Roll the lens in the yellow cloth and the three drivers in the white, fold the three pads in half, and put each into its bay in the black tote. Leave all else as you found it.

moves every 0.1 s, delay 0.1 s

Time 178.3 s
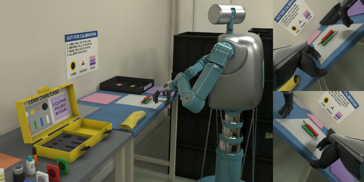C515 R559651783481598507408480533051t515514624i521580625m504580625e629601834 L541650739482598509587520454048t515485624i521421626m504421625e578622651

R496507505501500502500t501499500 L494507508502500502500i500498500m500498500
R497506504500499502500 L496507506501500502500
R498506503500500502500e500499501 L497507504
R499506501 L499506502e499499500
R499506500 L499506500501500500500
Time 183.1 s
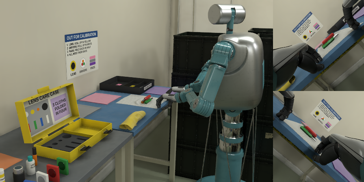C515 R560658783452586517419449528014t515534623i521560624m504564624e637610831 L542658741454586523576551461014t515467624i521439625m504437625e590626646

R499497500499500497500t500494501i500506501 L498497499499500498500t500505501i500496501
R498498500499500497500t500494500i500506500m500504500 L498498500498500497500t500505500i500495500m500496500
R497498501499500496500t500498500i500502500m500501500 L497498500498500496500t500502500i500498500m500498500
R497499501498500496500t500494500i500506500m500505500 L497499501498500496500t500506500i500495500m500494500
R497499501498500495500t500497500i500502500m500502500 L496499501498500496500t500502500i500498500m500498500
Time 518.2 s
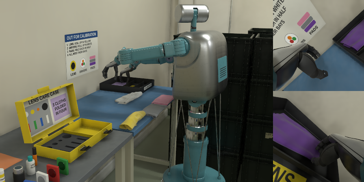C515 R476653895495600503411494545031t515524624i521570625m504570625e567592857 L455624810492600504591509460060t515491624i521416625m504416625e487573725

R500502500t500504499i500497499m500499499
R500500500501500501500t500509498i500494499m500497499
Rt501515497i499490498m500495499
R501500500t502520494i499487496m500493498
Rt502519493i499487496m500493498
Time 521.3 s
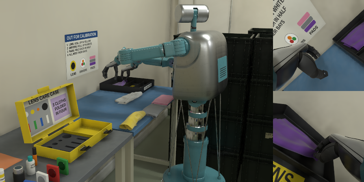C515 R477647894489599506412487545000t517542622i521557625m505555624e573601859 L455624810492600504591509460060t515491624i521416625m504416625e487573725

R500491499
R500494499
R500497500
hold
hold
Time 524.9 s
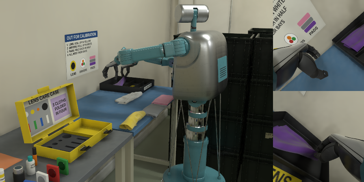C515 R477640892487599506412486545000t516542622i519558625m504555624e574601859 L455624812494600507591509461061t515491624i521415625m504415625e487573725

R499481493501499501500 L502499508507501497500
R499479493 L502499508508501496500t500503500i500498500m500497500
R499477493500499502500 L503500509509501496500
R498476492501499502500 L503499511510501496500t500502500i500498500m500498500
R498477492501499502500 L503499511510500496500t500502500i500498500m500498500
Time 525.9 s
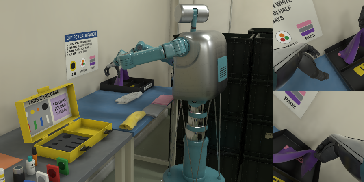C515 R475617885481598510412479542000t516542622i519558625m504555624e574598863 L459622824509591540592508461073t515497624i521409625m504409625e489579722

R501480493500499502500e500494506 L504500512511501495500t500502500i500497500
R501478493501499502500e502492509 L504499513511501495500t500503500m500497500
R502478494501499502500e501493508 L504500513511501496500i500498500
R502479493501499503500e502493508 L504500512511501496500t500503500i500498500m500497500
R502478493501499503500 L503500512511501496500i500498500
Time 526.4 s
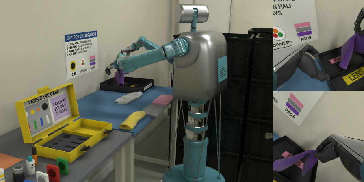C515 R476605881477597510412475540000t516542622i519558625m504555624e575595867 L462622832517580558592509461080t515501624i522406626m504406625e490584722

R503478493501499503500 L503500512510501496500t500502500i500497500m500497500
R503480494501500502500 L503500511510500496500
R502481494501500502500 L504500510509500496500t500502500m500498500
R502482494501499502500 L503500509508501497500i499499500
R503483495501499502500 L502499508508501497500t500502500m500499500
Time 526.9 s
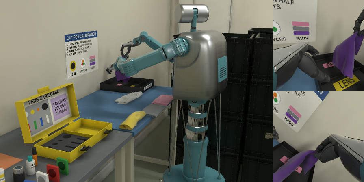C515 R477594878472595512413469538000t516543622i519558625m504555624e575592869 L464621838524567571592509461087t515504624i522402626m504402625e492590724

R503486496501500502500 L502500508507500497500i500499500
R502488496501500502500 L502500507505500498500i500499500m500499500
R502491497 L502500505504500498500
R501493497500500501500 L501500503503500498500
L500500502
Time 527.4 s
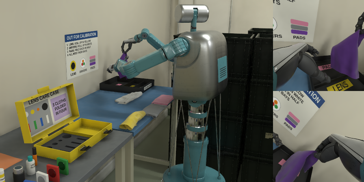C515 R478588876469594514413466537000t516543622i519558625m504555624e574591869 L465621842527558577592508461090t515506624i521401625m504401625e494593725

R500499500 L500500501
hold
hold
hold
hold
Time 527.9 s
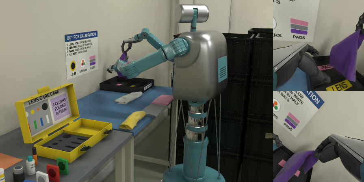C515 R478587876469594513414466537000t516543622i519558625m504555624e574591869 L465621842527557577592508461090t515506624i521401625m504401625e494593726

hold
hold
hold
hold
hold
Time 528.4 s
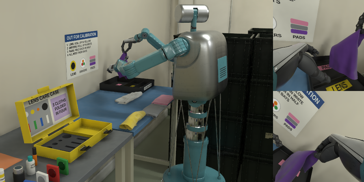C515 R478587876469594513414466537000t516543622i519558625m504555624e574591869 L465621842527557577592508461090t515506624i521401625m504401625e494593726

hold
hold
hold
hold
hold
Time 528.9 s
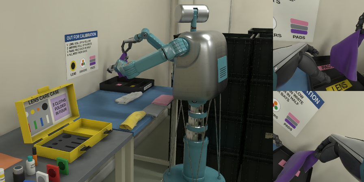C515 R478587876469594513414466537000t516543622i519558625m504555624e574591869 L465621842527557577592508461090t515506624i521401625m504401625e494593726

hold
hold
hold
hold
hold
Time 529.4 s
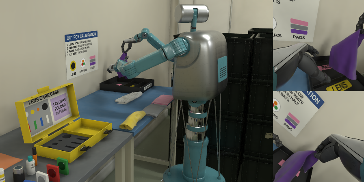C515 R478587876469594513414466537000t516543622i519558625m504555624e574591869 L465621842527557577592508461090t515506624i521401625m504401625e494593726

hold
hold
hold
hold
hold
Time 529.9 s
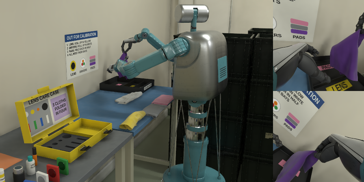C515 R478587876469594513414466537000t516543622i519558625m504555624e574591869 L465621842527557577592508461090t515506624i521401625m504401625e494593726

hold
hold
hold
hold
hold
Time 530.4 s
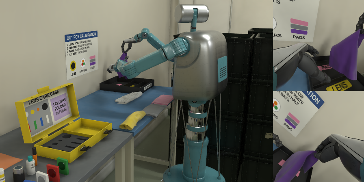C515 R478587876469594513414466537000t516543622i519558625m504555624e574591869 L465621842527557577592508461090t515506624i521401625m504401625e494593726

hold
hold
hold
hold
hold
hold
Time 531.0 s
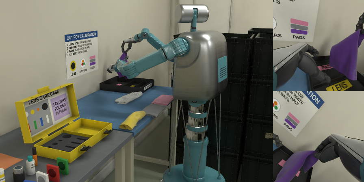C515 R478587876469594513414466537000t516543622i519558625m504555624e574591869 L465621842527557577592508461090t515506624i521401625m504401625e494593726

hold
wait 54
L508500502502498497500
L515500503503495493500i500501500
L520499504504492490500e512521501
L523499505504490489500t500499500i500499500e515524503
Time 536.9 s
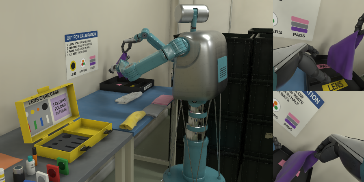C515 R478587876469594513414466537000t516543622i519558625m504555624e574591869 L469621843527553580594503466089t515506624i521401626m504401625e496597726

L525500507505489489500i500501500m500501500e519527507
L525500508506488488500i501500500m501500500e522528510
L524500509506488489500t500496501i500503501m500502500
L522500510506489490500t500499500i500501500
L518500511506490491500t500497500i500502500m500501500
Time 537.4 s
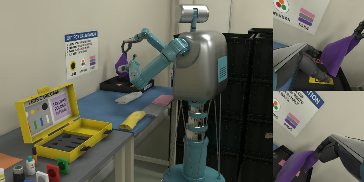C515 R478587876469594513414466537000t516543622i519558625m504555624e574591869 L482620848519540590598485486086t515503625i521402626m504402625e506611730

L514500512505491493500t500500499i500500499m500502500
L510502514503493495500t500499500m500501500
L506503515503495496500t500494501i500503501m500504500
L503504516503496497500t500498500i500501500m500501500
L502505516502496497500t500495500i500504500m500501500e509501518
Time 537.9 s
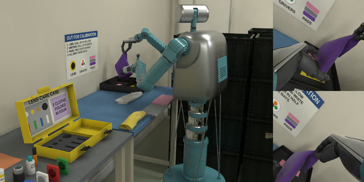C515 R478587876469594514414466537000t516543622i519558625m504555624e574591869 L487620855511531594597474497079t515499625i521404626m504405625e517618739

L501506516501496498500t500501499i500500499m500502500e508499517
L501505515501496498500t500501500m500501500e508499516
L500504512t500495500i500503500m500503500
L499504509501499499500t500499500i500503500m500502500
hold
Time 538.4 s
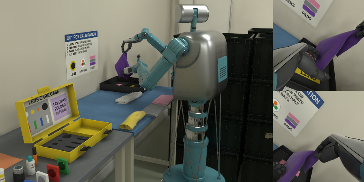C515 R478587876469594514414466537000t516543622i519558625m504555624e574591869 L487623863506529596596471502074t515496625i521407625m504407625e521618747

Lt500503500
Lt500502500
hold
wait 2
L499499500t500498500i500501500m500502500
L499498501t500496500i500504500
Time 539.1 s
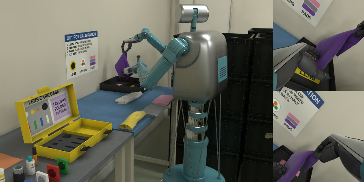C515 R478587876469594513414466537000t516543622i519558625m504555624e574591869 L487623863506528596596471502075t515498625i521409625m504408625e522618748

L499498501t500499500i500503500m500502500
L500498501t500497500i500503500
Lt500489500i500508500m500505500
L500499500t500499500i500502500m500501500
Lt500493500i500506500m500504500
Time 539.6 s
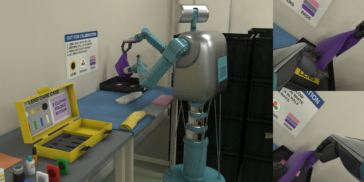C515 R478587876469594513414466537000t516543622i519558625m504556624e574591869 L487622864506528596596471502061t515490625i521416625m504413625e521618749

Lt500501500i500499500
Lt500499500i500503500
L500500501i500501500
Lt500495500i500505500m500501500
Lt500499500i500501500m500502500
Lt500497500i500502500
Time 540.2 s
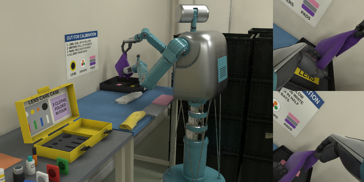C515 R478587876469594513414466537000t516543622i519558625m504556624e574591869 L487622864506528596596471502055t515488625i521420625m504415625e521617749

Lt500492499i500506499m500505499
Lt500498500i500502500m500503500
Lt500498500m500505500
Lt500497499i500502500m500501500
L500500501t500499500i500502500m500502500
Lt500499500i500501500
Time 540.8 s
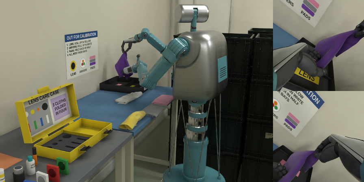C515 R478587876469594513414466537000t516543622i519558625m504556624e574591869 L487622864506528596596471502044t515482624i521424625m504421625e521617749

Lt501491499i500505500m500504500
Lt500499500i500501500m500502500
Lt500498500i500501500
Lt500495500i500504500m500503500
Lt501488498i500508499m500505499
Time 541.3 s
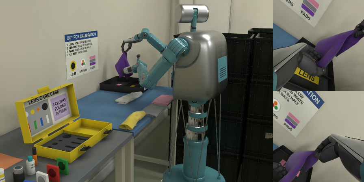C515 R478587876469594513414466537000t516543622i519558625m504556624e574591869 L487622864506528596596471502038t515479624i521427625m504424625e521617749

Lt501481495i500512497m500507498
Lt501484496i500511498m500507499
Lt500494499i500505499m500504500
Lt500502502i500500501
Lt499505502m500501500
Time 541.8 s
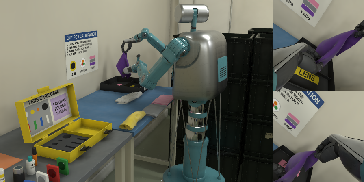C515 R478587876469594513414466537000t516543622i519558625m504556624e574591869 L487622864506528596596471502010t516461621i521440623m504433624e521617749

Lt499505502i500498501m500501501
Lt499504502i500499501
Lt500504501i500499501
hold
Lm500501500
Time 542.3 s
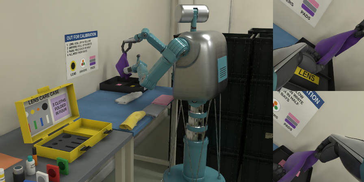C515 R478587876469594513414466537000t516543622i519558625m504556624e574591869 L487622864506528596596471502017t515467624i521437625m504433625e521617749

hold
hold
Lt500501501
Li500499500
hold
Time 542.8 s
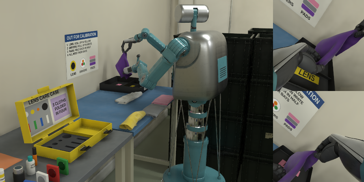C515 R478587876469594513414466537000t516543622i519558625m504556624e574591869 L487622864506528596596471502018t516469624i521437625m504434625e521617749

hold
hold
hold
hold
hold
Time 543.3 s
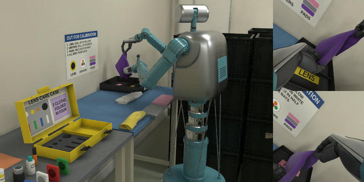C515 R478587876469594513414466537000t516543622i519558625m504556624e574591869 L487622864506528596596471502019t515469624i521436625m504434625e521617749

hold
hold
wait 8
Lt500501500
Lt500503500i500498500m500499500
Lt500504500i500497500m500498500
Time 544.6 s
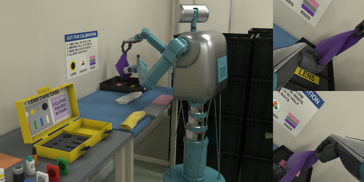C515 R478587876469594513414466537000t516543622i519558625m504556624e574591869 L487622864506528596596471502020t515470624i521436625m504434625e521617749

Lt500504500i500496500
hold
hold
Lt500497500i500503500m500503500
hold
hold
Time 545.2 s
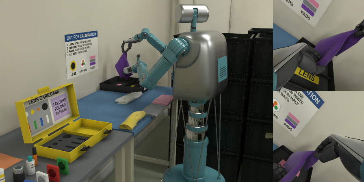C515 R478587876469594513414466537000t516543622i519558625m504556624e574591869 L487622864506528596596471502024t515473624i521433625m504434625e521617749

Lt500494499i500502500
Lt501488497i500505499m500503499
Lt501486496i500507498m500504499
Lt502482494i499511497m500506498
Lt502482493i499512496m500507498
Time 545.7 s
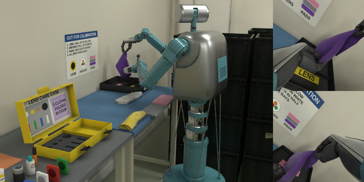C515 R478587876469594513414466537000t516543622i519558625m504556624e574591869 L487622864506528596596471502005t516460622i521440624m504438624e521617749

Lt502483493i499512496m500507498
Lt502482492i500513495m500506498
Lt502481492i500514495m500507498
hold
Lt502481491i499515494
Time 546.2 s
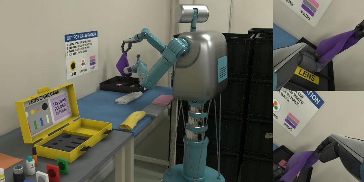C515 R478587876469594513414466537000t516543622i519558625m504556624e574591869 L487622864506528596596471502002t516458622i521441624m504442624e521617749

Lt502480491i499516494m500508497
hold
hold
hold
Lt501479490i498516493
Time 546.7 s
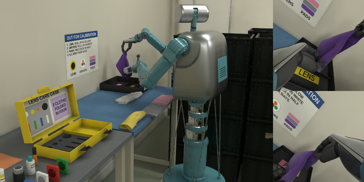C515 R478587876469594513414466537000t516543622i519558625m504556624e574591869 L487622864506528596596471502001t517458622i522441625m503443624e521617749

Lm501507497
hold
hold
hold
hold
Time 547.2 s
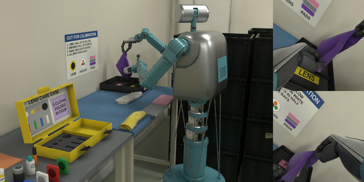C515 R478587876469594513414466537000t516543622i519558625m504556624e574591869 L487622864506528596596471502001t517458622i522441624m504443624e521617749

hold
hold
hold
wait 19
Re498503496
Re495509487
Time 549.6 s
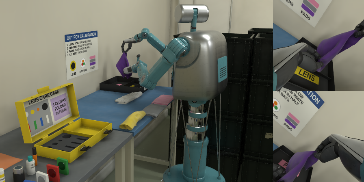C515 R478587876469594514414466537000t516543622i519558625m504556624e574591869 L487622864506528596596471502001t517458622i522441624m504443624e521617749

R500500499e492513479
Re490513476
Re491511477 L500500500
hold
hold
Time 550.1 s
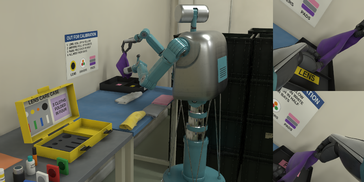C515 R478587875469594513414466537000t516543622i519558625m504556624e570596859 L487622864506528596596471502001t517458622i522441624m504443624e521617749

hold
hold
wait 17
R500500501 L499500500
L498500500499501501500
R499500502e502498506 L497499499497502502500
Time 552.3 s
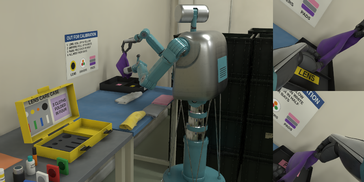C515 R478587876469594513414466537000t516543622i519558625m504556624e570596859 L487622864506528596596471502001t517458622i522441624m504443624e521617749

R499501503e503496509 L496499498495504503500
R499502505e504497508 L495498498494506504500
R498502505e504497507 L494498498493506504500
R498502506500500501500e504497508 L492498497492507505500
R499503507e504497508 L491497497491508506500
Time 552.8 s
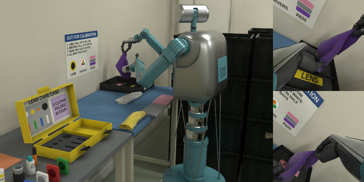C515 R477588877469594514414466537000t516543622i519558625m504556624e571595862 L484622863512537592597476497001t517458622i522441624m504443624e516613748

R499504508e504497508 L490496496490508507500
R499504509500501500500e504497508 L490496496489509508500
R498505510e504498508 L488496496488509509500m501507497
R499507510e505499508 L487495495488509509500
R499509510500501501500e507498510 L488494495488510510500
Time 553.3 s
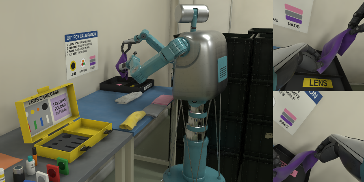C515 R476590882468594514414465538000t516543622i519558625m504556624e573593866 L479621861518556581598488486001t518458622i522442624m504443624e506604747

R499509510e509497511 L487493495488509511500
R500511510 L487493496488509511500
R500513510 L487494497488509511500
R499514509501501501500 L487493497489508512500
R499514509 L487493498490507513500
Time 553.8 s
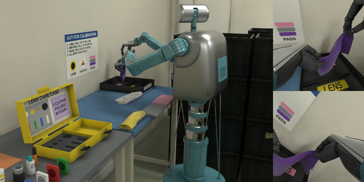C515 R476595887468594514415465539000t516543622i519558625m504556625e577593870 L472618858518576563595503470001t518458622i522441624m505443624e499593748

R500515508m500492496 L487494498490507513500
R499516507 L489494500490507513500
R499516505 L489495500491506513500m500507497
R498515504500501500500t503522490i501481492 L490495501492505513500
R498514504 L491497501493505512500
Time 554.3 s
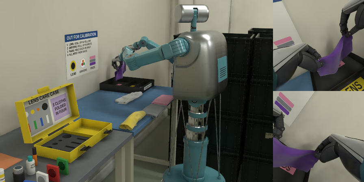C515 R475604891467593515416464539000t515543622i519558625m504556625e579596870 L465616857504589546588518456000t518458622i522441624m505444624e497585751

R498514503500501501500 L492497502493504512500
R498513503 L493498502494503511500e499491505
R498511502 L494498502495503510500
R498509502 L495499501496503509500i498517493
R498508501 L495499502497502508500
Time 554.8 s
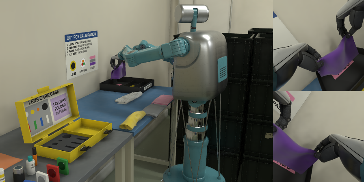C515 R474611893466593516416463541000t516543623i522557625m504555624e579599869 L460615857488593535579530447000t519458622i522441625m504444624e496580754

R498507501 L496500502497502507500
R498506501 L497500501498501506500t500479490
R499504500 L498500500499501504500
R500503500501501500500
R500501500
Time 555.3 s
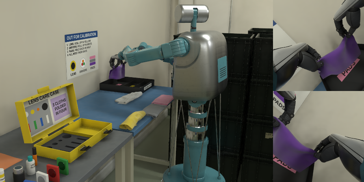C515 R473614894466593516416463541000t516543623i522557625m504555624e579599868 L458614858478592532573537443000t519458622i521441625m504444624e497580755

hold
hold
hold
hold
hold
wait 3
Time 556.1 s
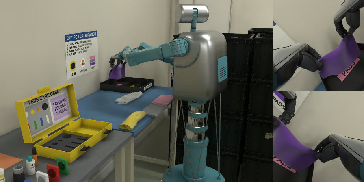C515 R473614894467593517417463541000t516543623i522557625m504555624e579600868 L458614857478592532573537443000t519458622i521441625m504444624e497580755

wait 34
R498502501 L498503501499499501500
R496503503500500501500 L496505501498499502500
R495505504500501501500 L494508501498499503500
R495506505501501501500 L493509502499499504500
R494507505501501502500 L493511502499499503500
R494509505 L492512502498499503500t500479490
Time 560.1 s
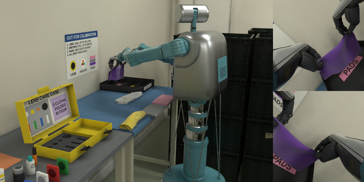C515 R471616895466592518418461542000t516543623i522557625m504555624e578599867 L455617858473592529573539443000t519457622i521441625m504444624e498581757

R493510505501501502500 L492513502498499503500
R492510505501502502500 L492513502499498504500
R493510505 L492513502
R493511505501500501500t502522489 L492514503500499502500
R493513504501500502500i497481492 L493515503501500502500
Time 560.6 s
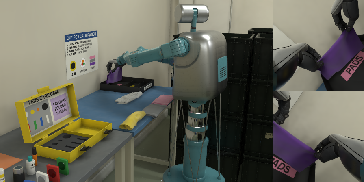C515 R468622898464591519420459543000t516543623i522557625m504555624e575598865 L451624859468591526572541444000t519457622i521441625m504444624e502583762

R493514503501500502500 L493515503501500502500
R493515503501500502500 L492516503501500502500
R493517503 L492517502501500502500
R494517503501500501500 L494516502
R496514502 L496513501501500501500
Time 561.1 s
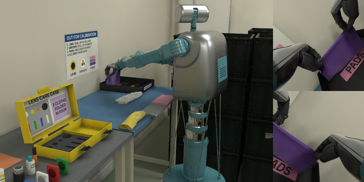C515 R464630900461590521421456542000t514543623i518557625m503555624e572597862 L447633861465590527570544445000t519457622i521441625m504444624e507586767

R500511501 L499511500500500500500
R502509500500501499500 L501510499499500499500
R504509499499500498500 L503508499499500498500
R505508498498500497500 L504507498498500497500
R506507498498500497500 L504507498498500497500
